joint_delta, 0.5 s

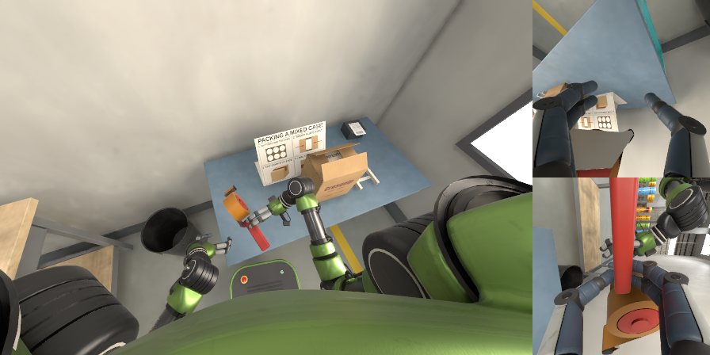R joints -7 -13 120 40 -108 -94, 304 10 285, -34 92 -21, -17 17 97, 16, tips 0 -16 144, 12 18 146, -12 16 146. L joints -41 -48 141 -44 -76 -59, 285 151 221, 46 -32 -83, 48 87 -8, 65, tips 0 42 146, 12 -40 146, -12 -41 147. Torso joints 683. Base. Camera 98 -11 959, 51 -9 -86, -17 -99 0

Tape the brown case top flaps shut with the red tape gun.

R507499500505500491485t500520492i500479491m500482492 L488504499497489506501t500500500i500500500m500500500 B500489500
